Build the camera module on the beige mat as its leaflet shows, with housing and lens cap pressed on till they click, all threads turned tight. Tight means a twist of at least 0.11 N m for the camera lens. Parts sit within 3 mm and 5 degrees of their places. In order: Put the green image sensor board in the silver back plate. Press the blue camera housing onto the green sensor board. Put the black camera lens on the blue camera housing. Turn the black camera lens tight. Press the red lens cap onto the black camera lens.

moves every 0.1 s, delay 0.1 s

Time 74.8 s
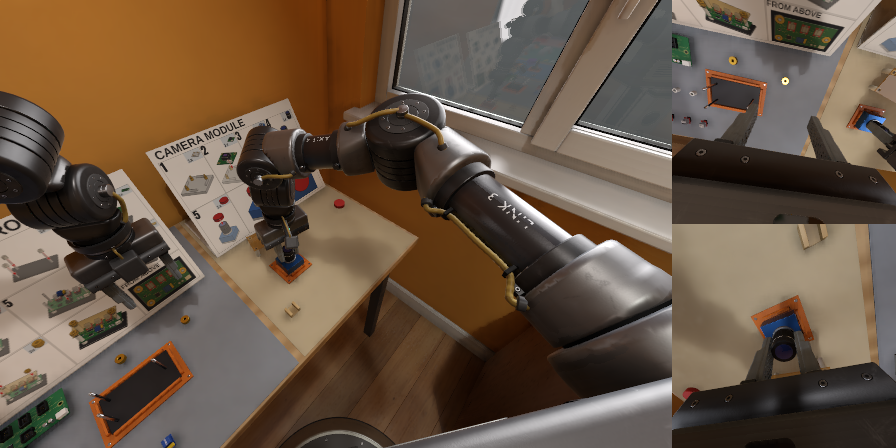C546 R469636351500600500420500440029e524547332 L418607310500600500568500573069e369517281

R500500500500497500519
hold
hold
hold
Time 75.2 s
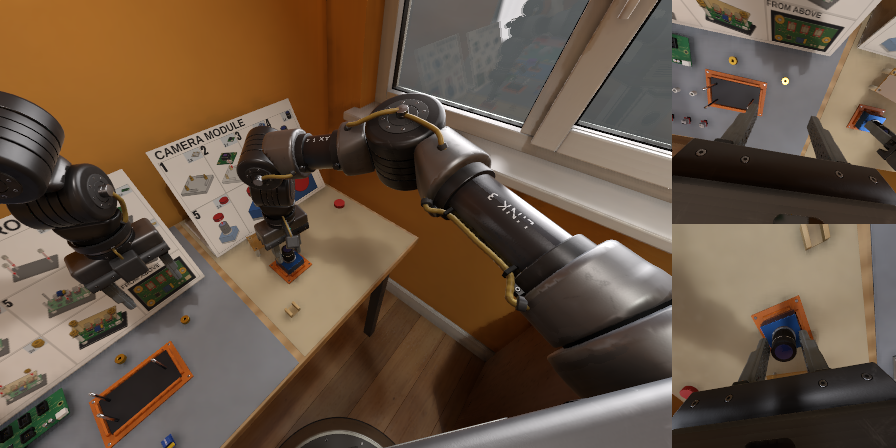C546 R469636351500600500421500438048e524547332 L418607310500600500568500573069e369517280

R501499500
R501493500
R501485500500499500500e501483499
R503473502500498500500e503470498
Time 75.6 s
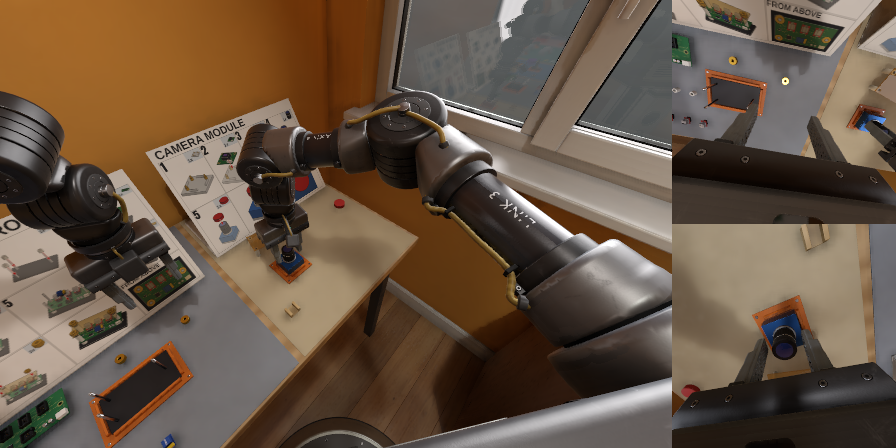C546 R469633351500600500422500438048e524544332 L418607310500600500568500573069e369517280

R508465506500496500506
R520470516500490500500
R533480527499484500500
R541490533499480500500
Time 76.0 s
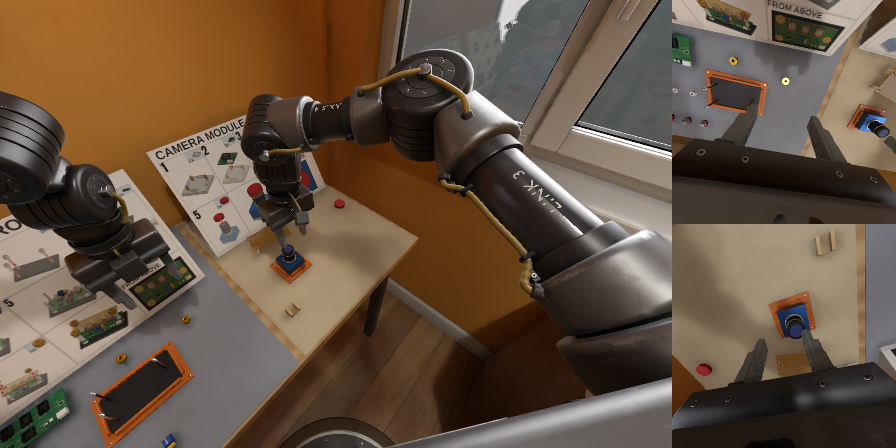C546 R477622357500600500431500428054e531534333 L418607310500600500568500573069e369517281

R542495535500479500500
R538497531500481500500
R532497525500484500500
R523498518500489500500
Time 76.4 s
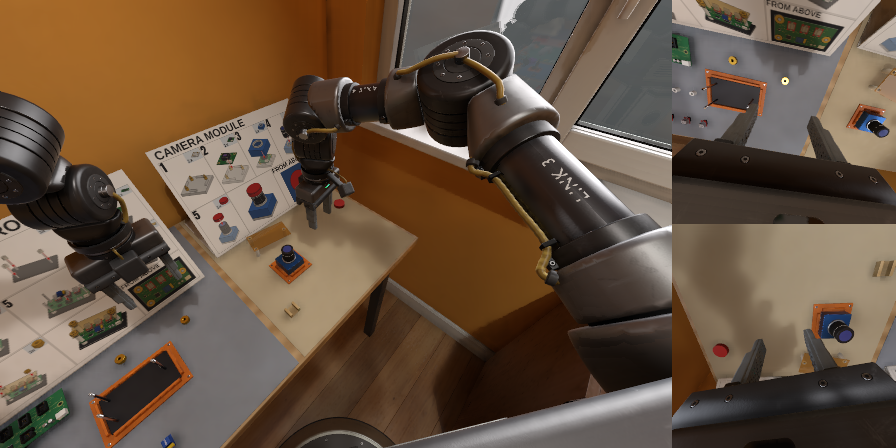C546 R493620370500600499453499412054e541531336 L418607310500600500568500573069e369517281

R515499512500493500500
R507499506e503497500
R503500502501499500500e501497500
R500500500e500496499
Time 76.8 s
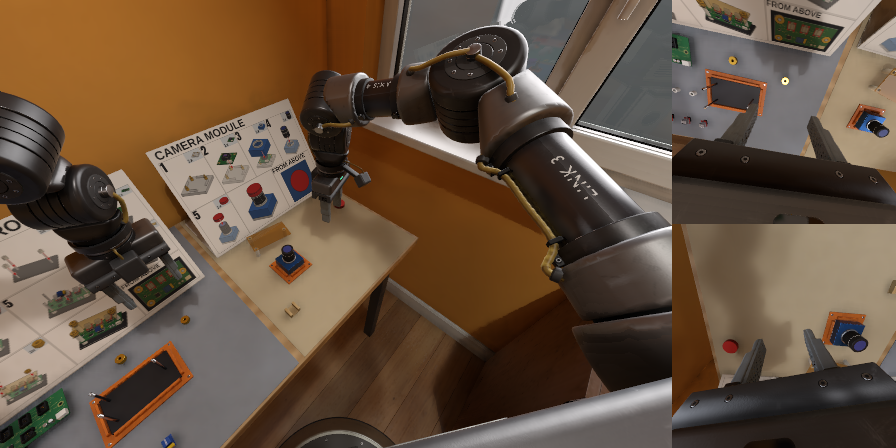C546 R497620373500600500459500409054e543530336 L418607310500600500568500573069e369517281

Re499500500
hold
hold
hold
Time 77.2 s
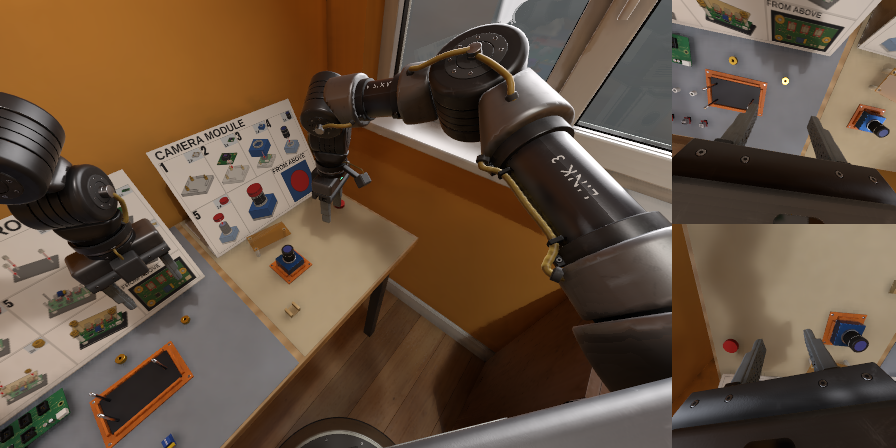C546 R497620373500600500459500409054e543530336 L418607310500600500568500573069e369517281

R501500500
B500500502
R502500500 L499500499 B500500503
R503499500 L498500498500499500500 B500500505
R504499500500501500500 L497500497 B500500507
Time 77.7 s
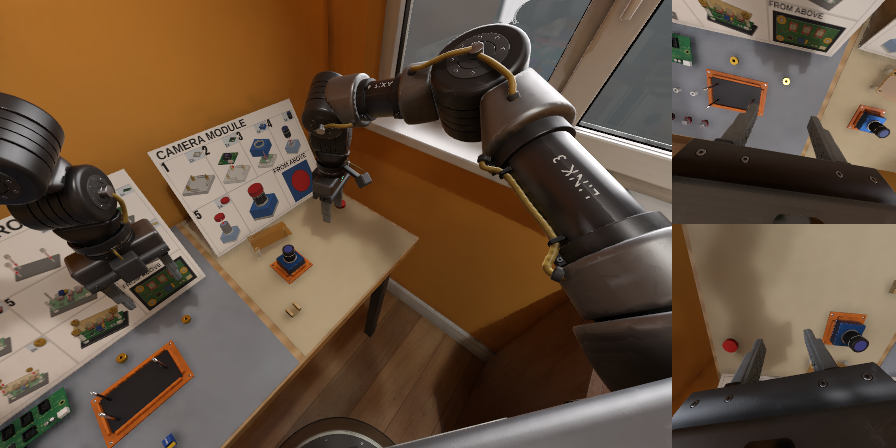C546 R497620373500600500459500409054e544530336 L418607310500600500568500574069e368517280

R504500500 L497500497 B500500509
R506500499500501500500 L497500497500499500500 B500500510
R509500499500502500500 L498500498 B500500512
R511500500 L498499498 B500500513
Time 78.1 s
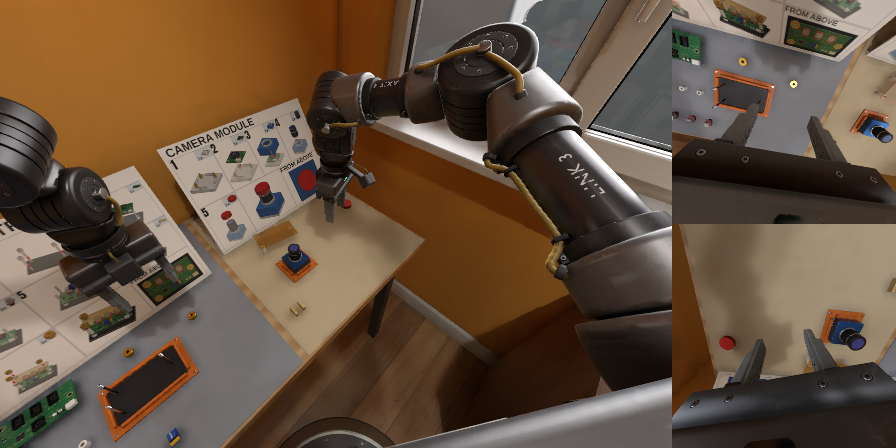C546 R500620373500600500457500410054e547530337 L417607308500600500567500575069e367518279

R513500500500502500500 L498499498 B500500514
R514500500500503500500 L498500498500499500500 B500500516
R516499500500503500500 L498500498 B500500517
R517500499499503500500 L498500498500499500500 B500500518
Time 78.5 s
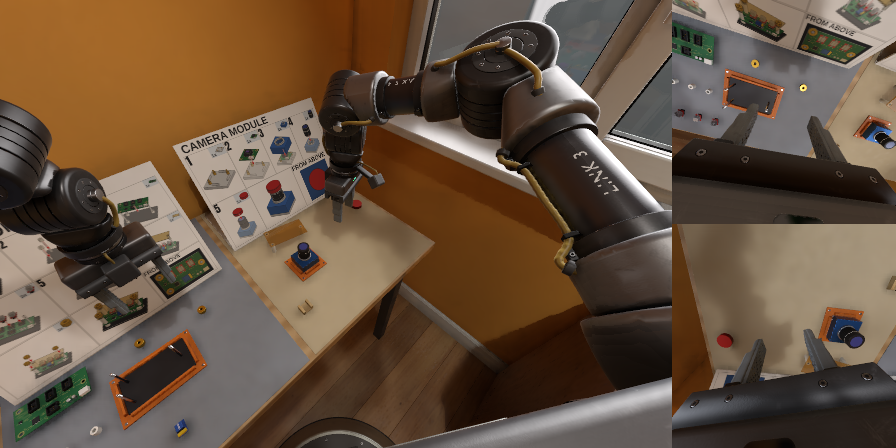C546 R506620373500600500454500411054e552529337 L416607308500600500566500575069e366518278

R519500499500503500500 L498500498 B500500519
R520500498500504500500 L498500498 B500500521
R521499499500504500500e519494499 L498500498 B500500521
R522500498500504500500e519495499 L499500498500499500500 B500500522
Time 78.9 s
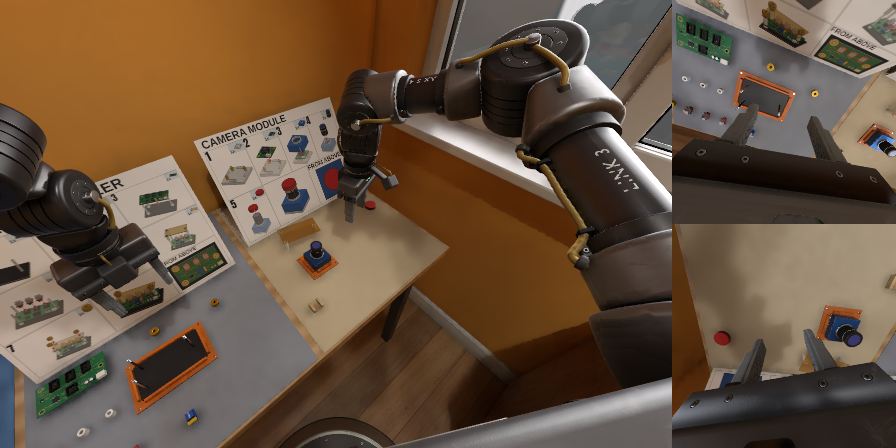C546 R514620373499600500449500414054e560528338 L415607307500600500566500575069e365518277

R524500497500504500500 L499500498 B500500523
R525499497500505500500 B500500523
R526499497500505500500 L499499499 B500500523
R526500496499505500500 B500500524
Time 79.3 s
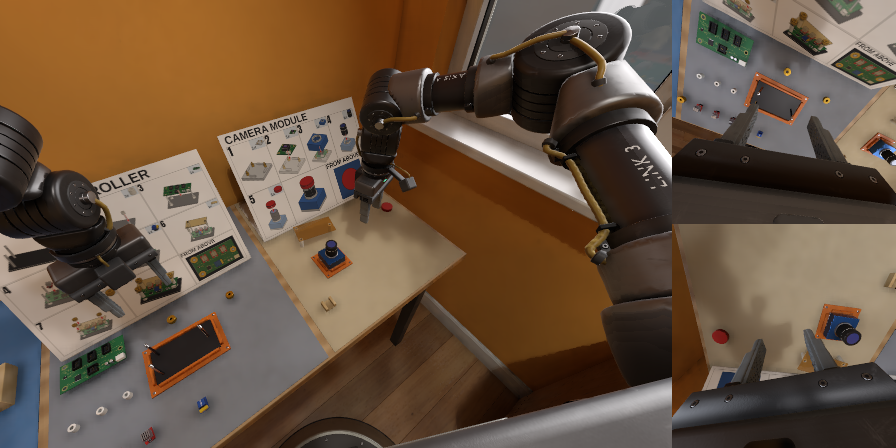C546 R524620372499600500443500418054e571527337 L414607307500600500565500576069e365518277

R526500496499504500500 L499500499 B500500524
R525500495500504499500 B500500524
R526500494500505499500 B500500524
R527500494500505500500 B500500525
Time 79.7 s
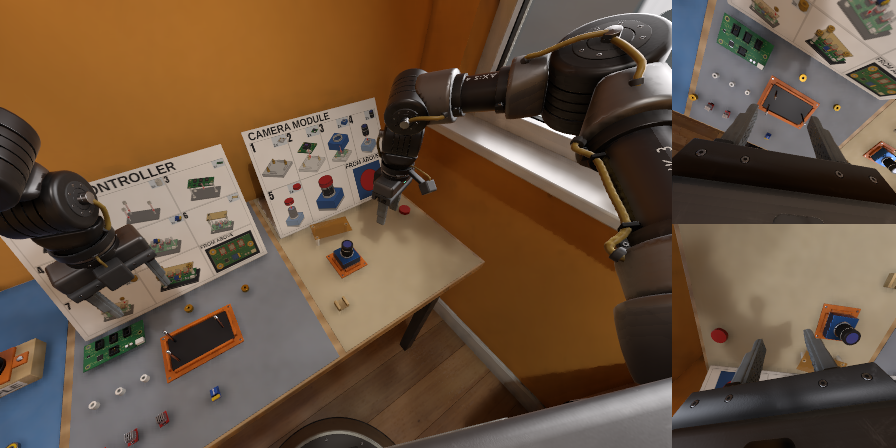C546 R535620370500600500438500421054e581527336 L414607306500600500565500576069e365518276

R527500494500505500500 B500500524
R526500493500505500500 B500500524
R526500493500505500500e523497492 B500500523
R526500493500505500500 B500500523
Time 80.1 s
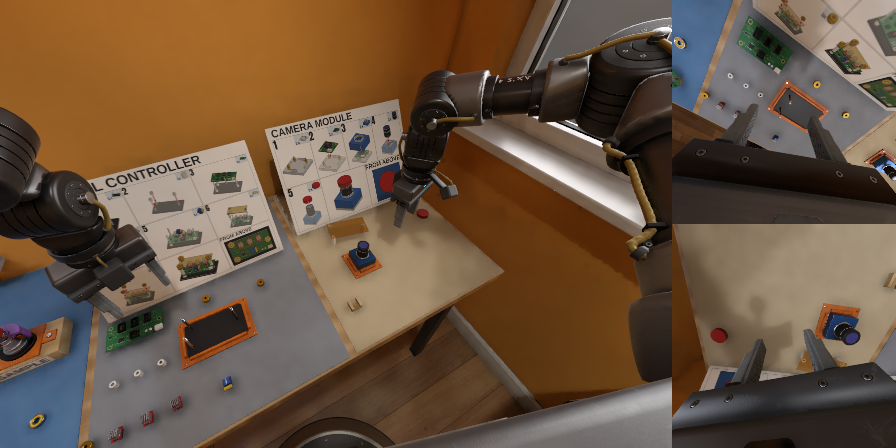C546 R544620367500600500433500426054e590528333 L414607306500600500565500576069e365518278

R525500492500505500500 L501500501 B500500522
R524499491500505500500 B500500521
R524499491500504500500 L502500501 B500500520
R523500492499504500500 L502500501 B500500519
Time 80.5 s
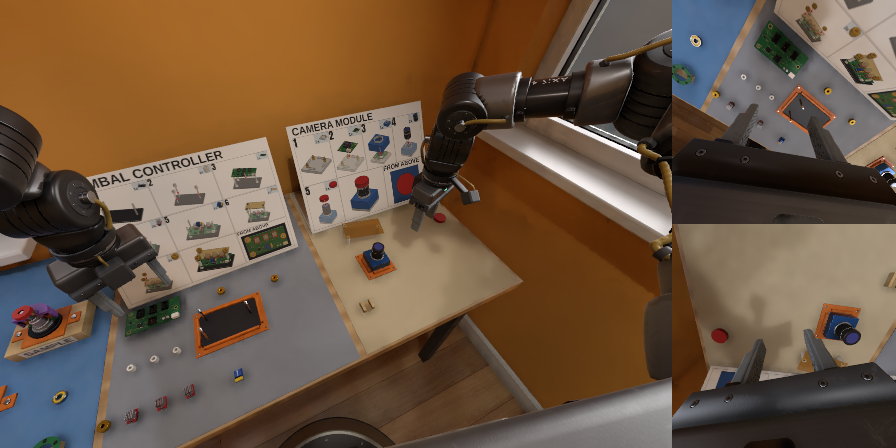C546 R556619364500600500428500431054e601527329 L414607307500600500565500576069e365518277

R521500492499504500500 L502500501500501500500 B500500518
R520500492500504500500 L501500501 B500500517
R519500491500504500500 L501499501 B500500516
R518500492500504500500 L502499502 B500500514
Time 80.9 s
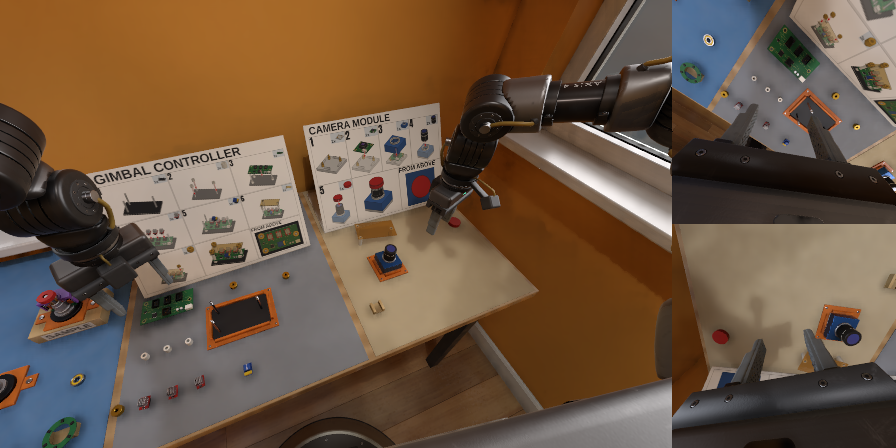C546 R564620360499600500424500435054e609528325 L415607307500600500566500575069e366518277

R516500492500503500500 L503500502500501500500 B500500513
R515500493500503500500 L503500502 B500500511
R513500494500503500500e510499493 L502500502 B500500510
R512500494e509497493 L502500502 B500500508
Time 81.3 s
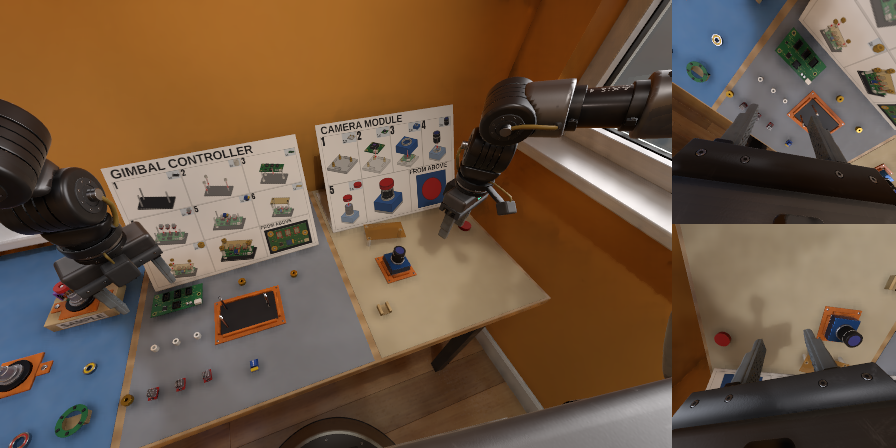C546 R570620357499600500421500439054e615528321 L416607308500600499566500575069e367518278

R510500495500502500500 L502500502500501500500 B500500506
R509500495500502500500 L503500502 B500500505
R507500496 L503500503
R505500497500501500500 L502500503500501500500
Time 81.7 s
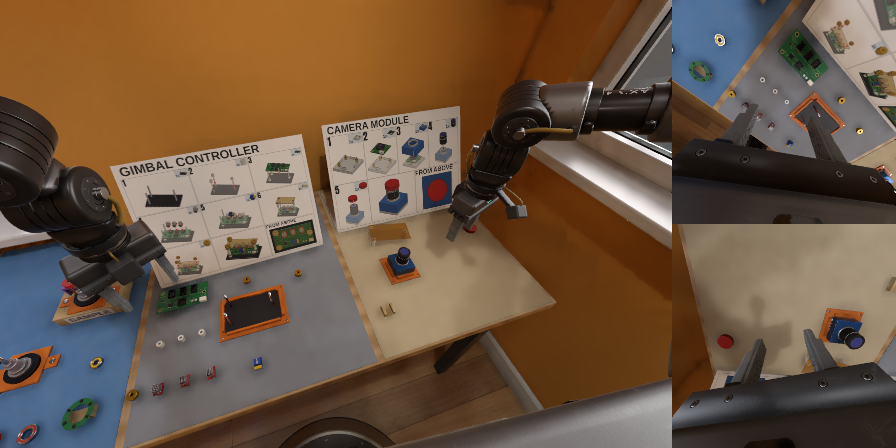C546 R574620355499600500420500440054e618528319 L417607309500600499567500574069e368518280

R504500498 L502499502
R503500499500501500500 L502499501
R502499499 L502500501
R501499499
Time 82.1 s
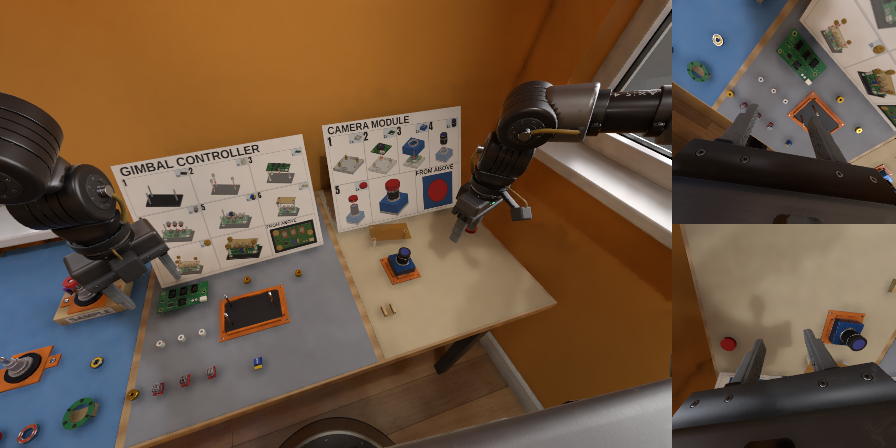C546 R575620355499600500419500442054e619529318 L418607310500600499568500574069e368518281

hold
hold
R504502505500504500500
R510504512500510500500
R518508522500518500500
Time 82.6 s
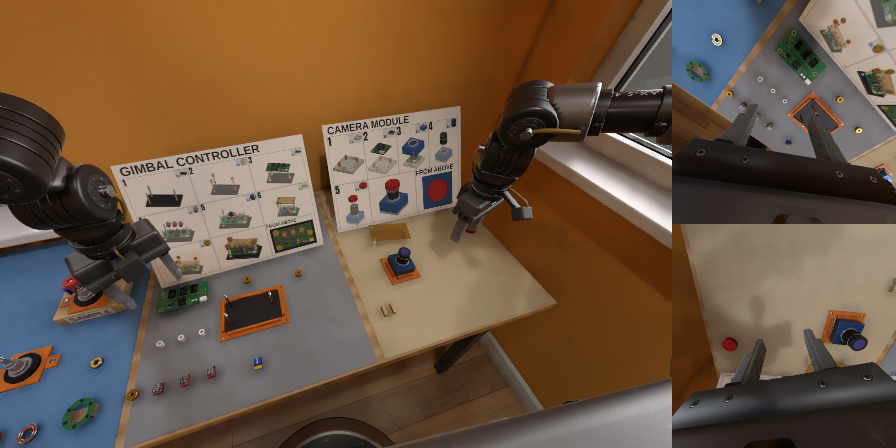C546 R577620356499600500417500445054e620529318 L418607310500600499568500574069e369518281

R525511530500525500500
R531514536500530500500
R534516541500534499500
R534520541500534499500
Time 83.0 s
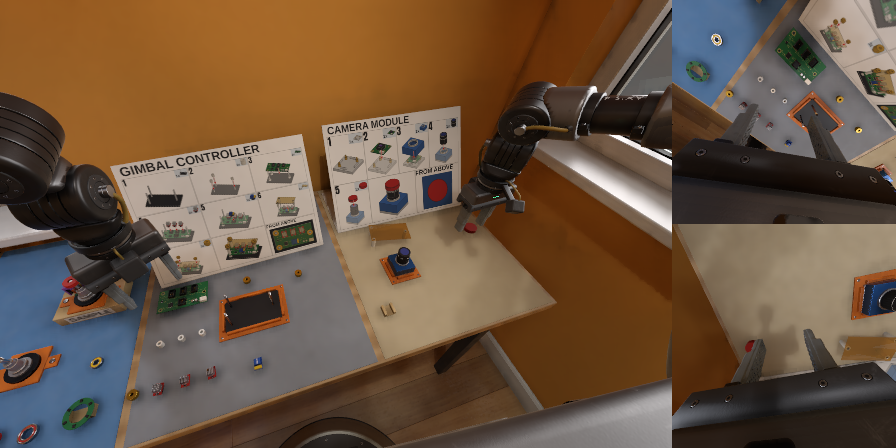C546 R587625369499600500402499479054e617535321 L418607310500600499568500574069e368518281

R531525539500532499500e480520517
R524531529501524499500e482522515
R516534519501516499500e488526511
R507528509501507500500e494525506
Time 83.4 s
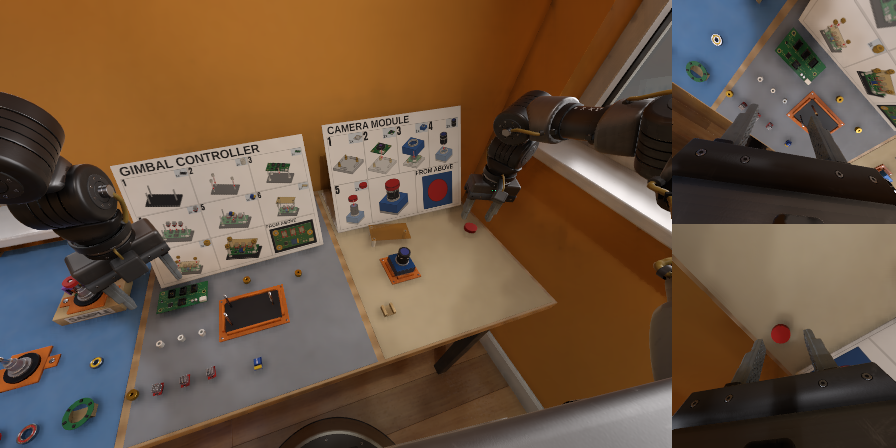C546 R599636382500600499402500519054e610545327 L418607310500600499568500574069e368518280

R502519503501502500500e498517502
R500509501e500509500
Re501503500
hold
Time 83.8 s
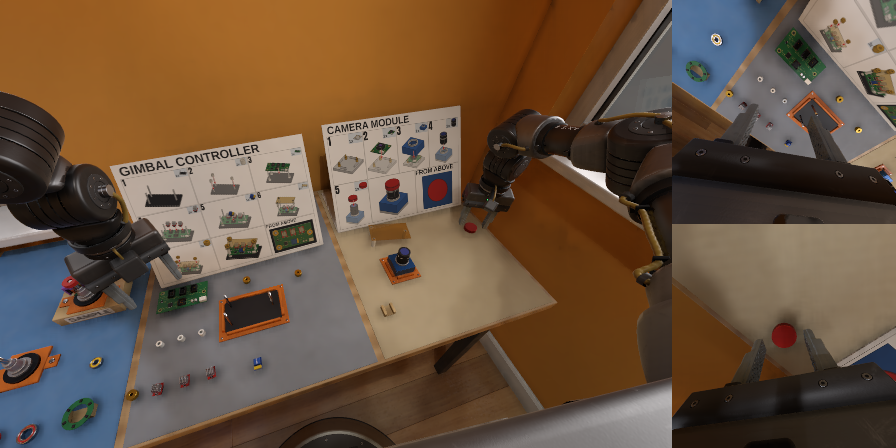C546 R600643384500600500403500522054e609549328 L418607310500600499568500574069e368517280

hold
hold
R501504499
R500507499
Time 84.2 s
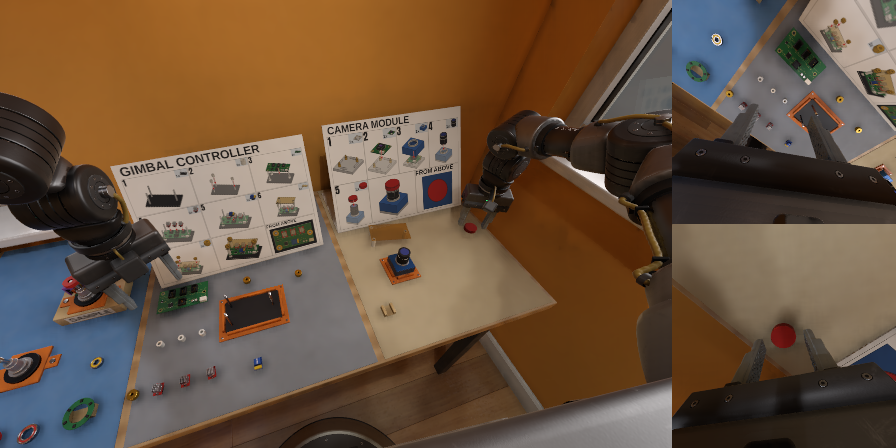C546 R600643384500600500403500522054e609550328 L418607310500600499568500574069e368518281

R500509499
R500508499
R500505499
hold
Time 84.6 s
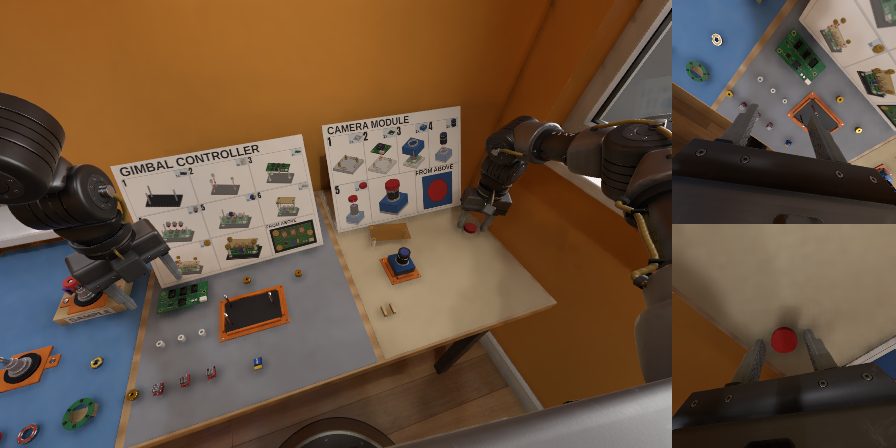C546 R600647384500600500403500522054e609552328 L418607310500600499568500574069e368518281

R500500500
R500500500500500500473
hold
hold
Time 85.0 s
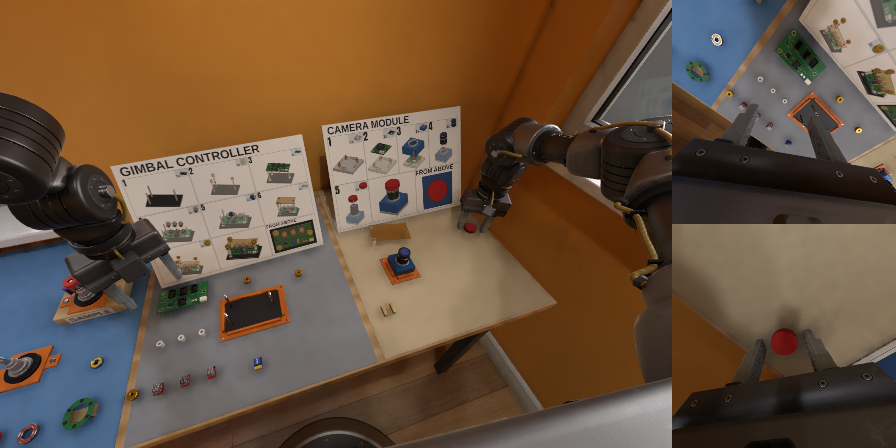C546 R600647384500600500403500522038e609552328 L418607310500600499568500574069e368518281

hold
hold
hold
hold
R500500500500500500490
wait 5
R500492500
R500483500
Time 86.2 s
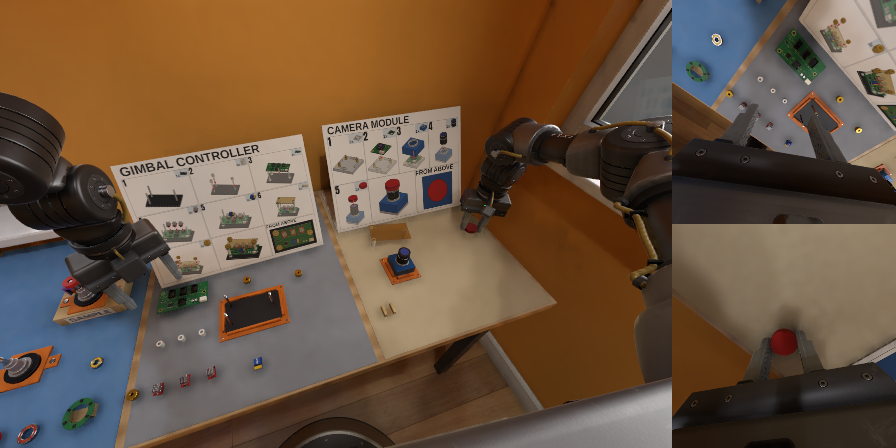C546 R600647384500600500403500522034e609551328 L418607310500600499568500574069e368518281

R499470499
R496461497499499500500
R488454493499496500500
R480455488499493500500e505470493
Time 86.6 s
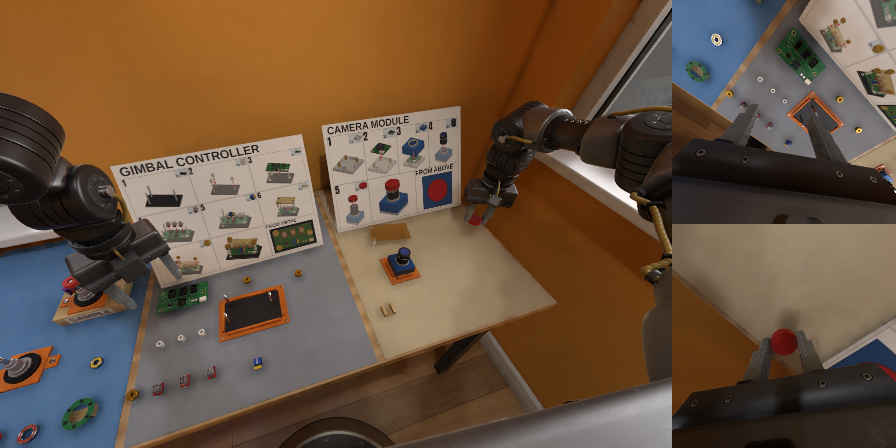C546 R599634383500600500402500521034e611543326 L418607310500600499568500574069e368518281

R469465482500490500500e505475493
R460478476500487500500e503483495
R455490473499485500500e499488498
R453496473499484500500e492487502
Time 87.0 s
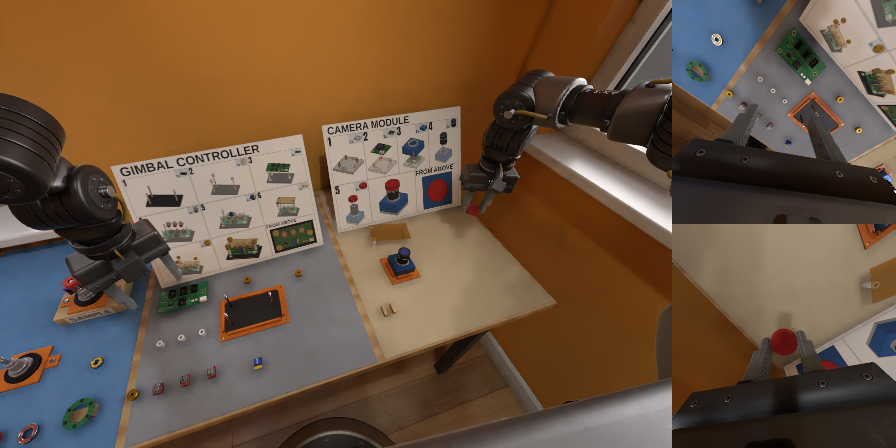C546 R585621375500600501400500506034e613534324 L418607310500600499568500574069e368518281

R452500472499483500500e487488505
R452501471499483500500e486491506
R451501471499484501500e484495508
R452500472500484501500e482496509
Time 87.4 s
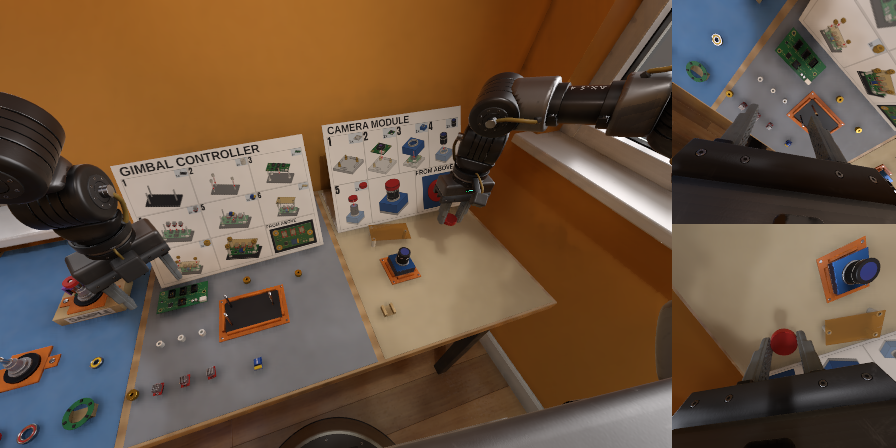C546 R566620364501600500402501482034e607530326 L418607310500600499568500574069e369518281

R452501472500484501500e477496511
R455501473499485500500
R462502478499487500500
R471503483499490501500
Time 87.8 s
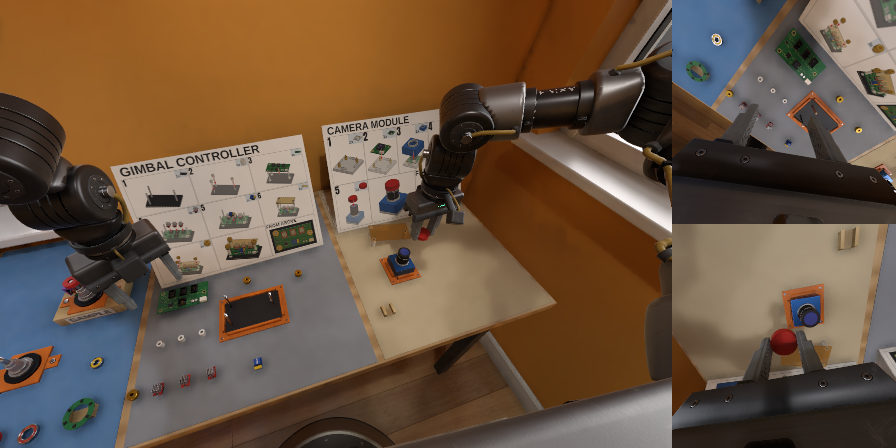C546 R547621352501600500408501461034e597529331 L418607310500600499568500574069e368518281

R484506490500494501500
R494508496
R499506499
hold
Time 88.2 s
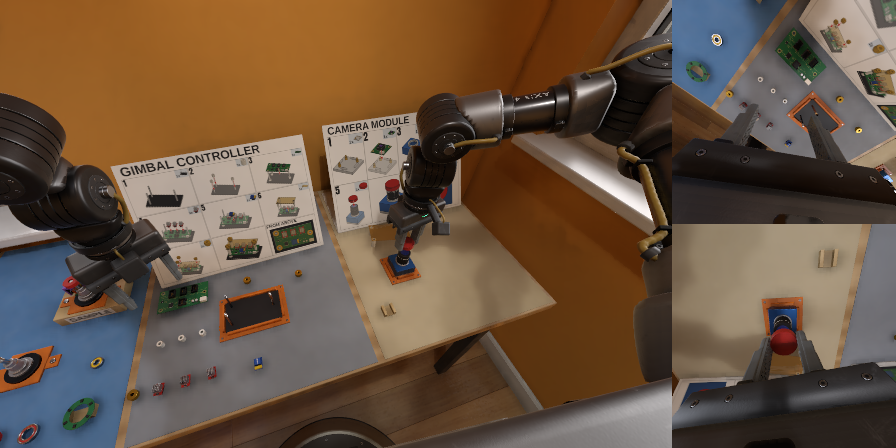C546 R541624349500600500411500454034e594531333 L418607310500600499568500574069e368518281

R500500500
hold
hold
R501504500
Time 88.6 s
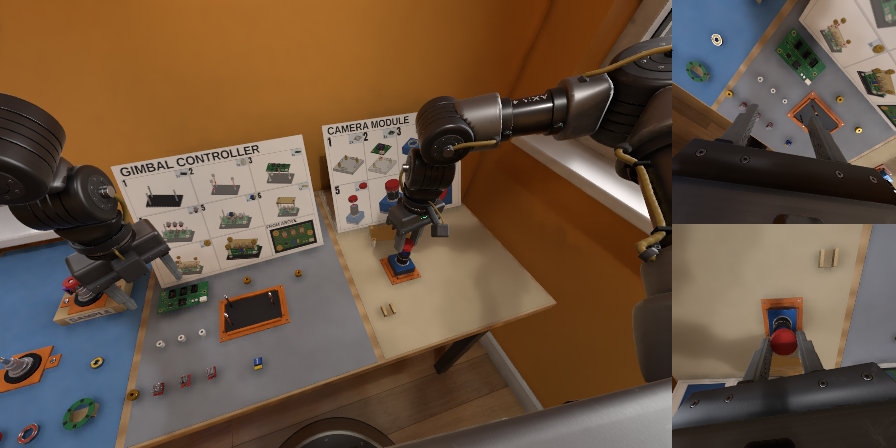C546 R541624349500600500411500454034e594531333 L418607310500600499568500574069e368518281

R501508500
R502510500
R502509500
R501508500
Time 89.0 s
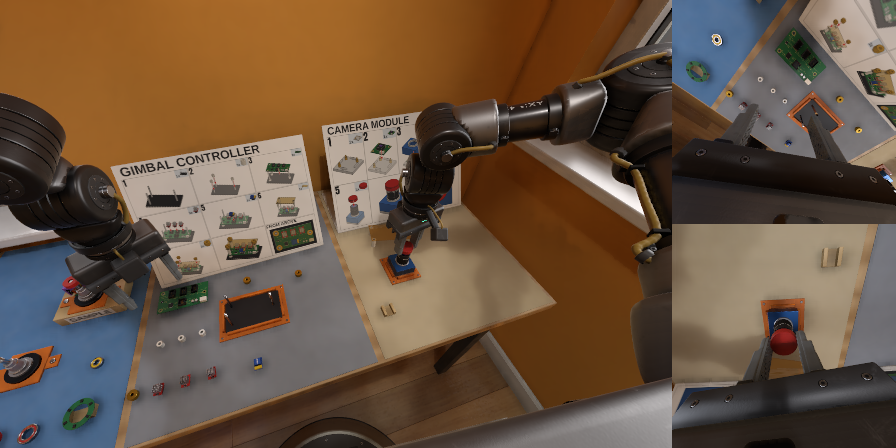C546 R542627349500600500411500454034e595533333 L418607310500600499568500574069e368518281

R500507500
R500507500
R500507500
hold
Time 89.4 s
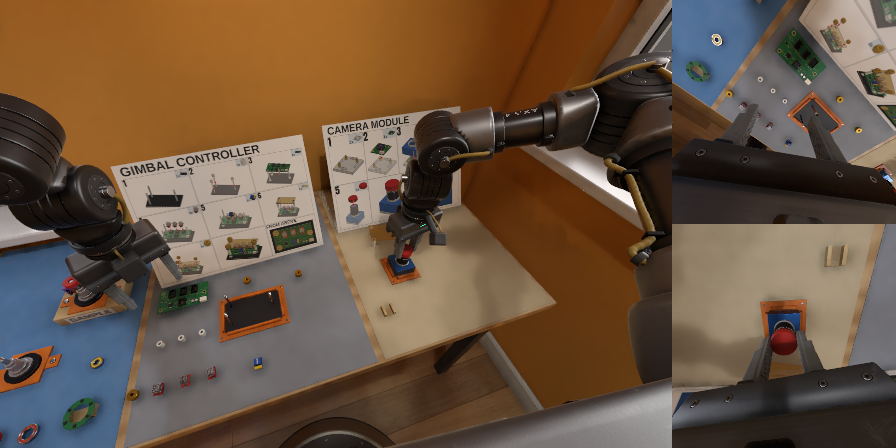C546 R542631349500600500411500454034e594536334 L418607310500600499568500574069e368518281

hold
hold
R500503500
R500506500
R500508500
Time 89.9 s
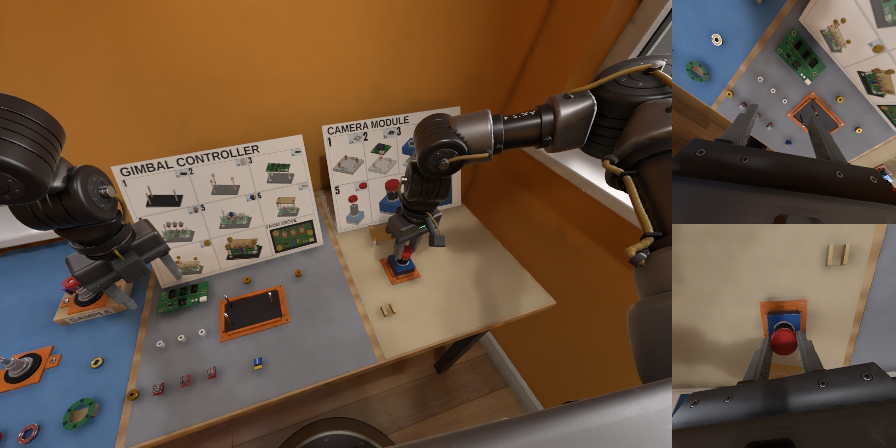C546 R542632349500600500411500454034e594536334 L418607310500600499568500574069e368518281

R500510500
R500510500
hold
hold
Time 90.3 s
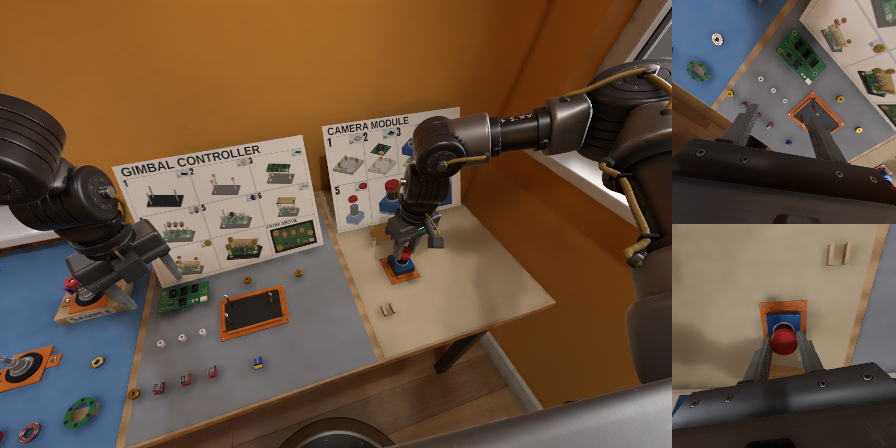C546 R541632350500600501411500454034e594537335 L418607310500600500568500574069e369518281

R501505500
R501501500499500500520e497497500
R500500500
hold
R500500499
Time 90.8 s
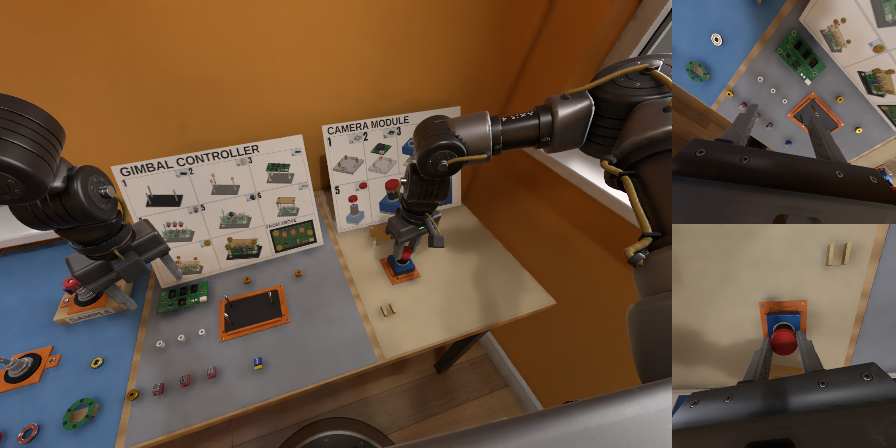C546 R541632349500600500411500454043e594536334 L418607310500600499568500574069e368518281

hold
hold
R500498500
R500491500
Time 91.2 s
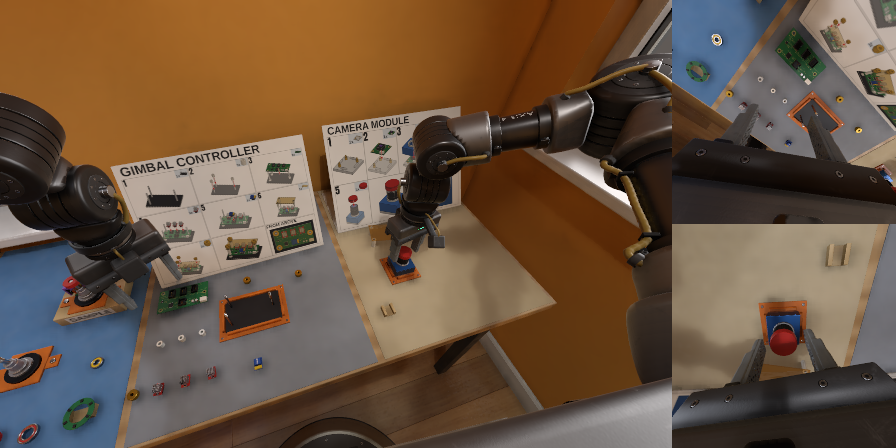C546 R541632349500600500411500454054e594536334 L418607310500600499568500574069e368518281

R501482499
R505471493
R509462485499500500500
R514460476499499500500
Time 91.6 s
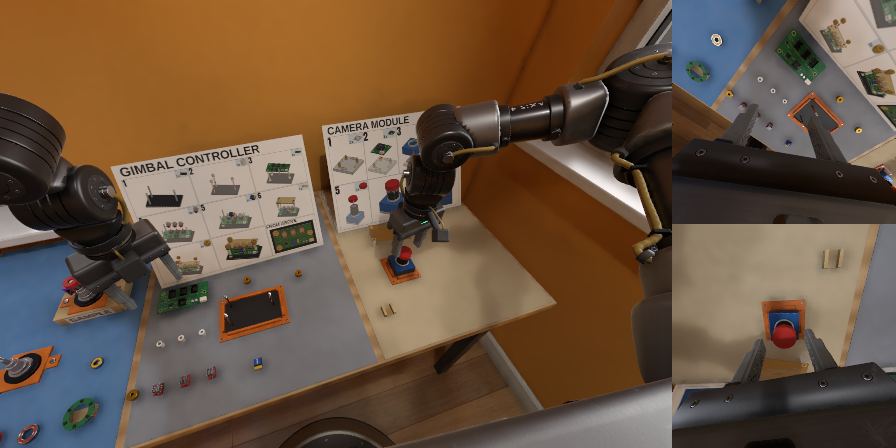C546 R543623347500600500411500454054e598529331 L418607310500600499568500574069e369518281

R516466472e519471481
R514476476e514471482
R509485484e508480488
R504493492
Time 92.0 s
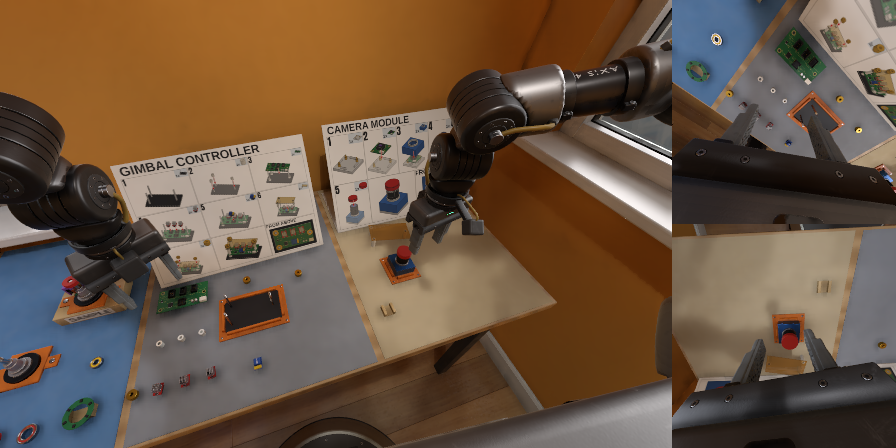C546 R548610338500600500412500453054e604518324 L418607310500600499568500574069e368518281

hold
hold
R500500500
hold
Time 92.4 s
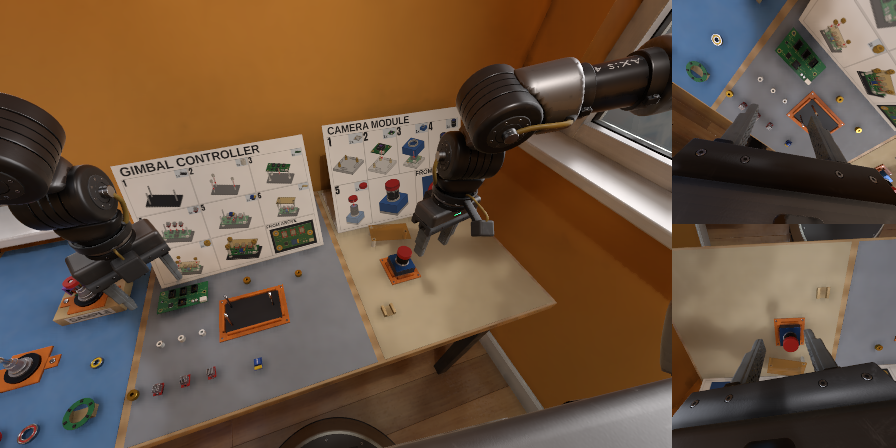C546 R549609336500600499412499453054e604518324 L418607310500600499568500574069e368518281

hold
hold
hold
hold
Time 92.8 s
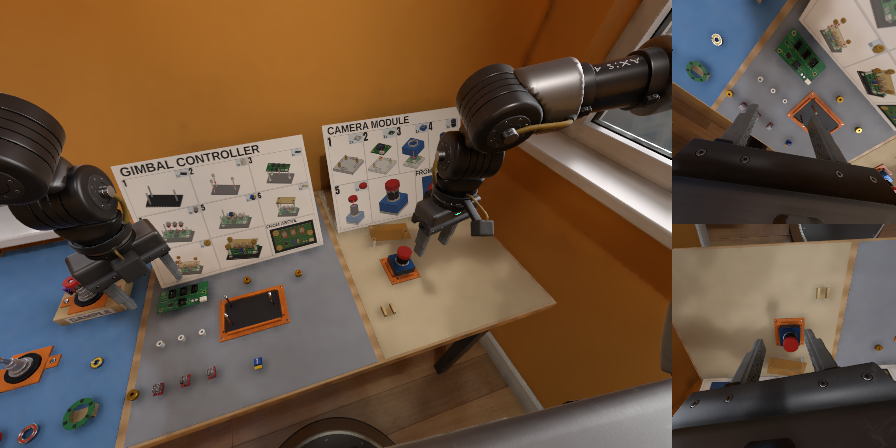C546 R549609336500600499412499453054e604518324 L418607310500600499568500574069e368518281

hold
hold
hold
hold
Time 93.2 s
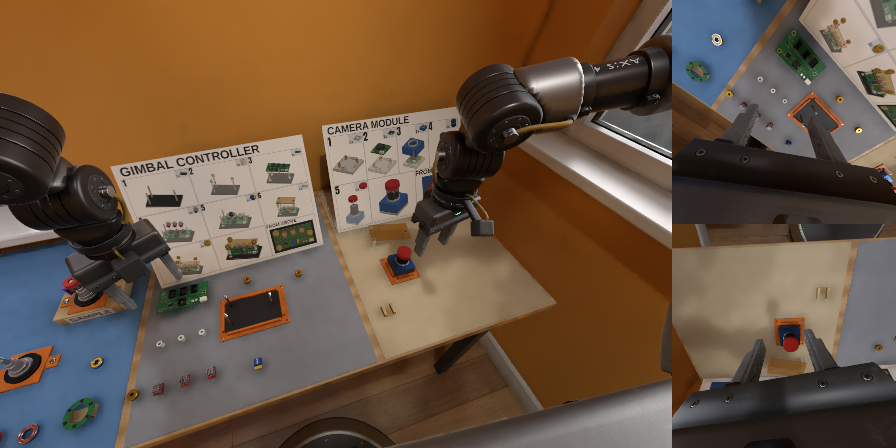C546 R549609336500600499412499453054e604518324 L418607310500600499568500574069e368518281

done
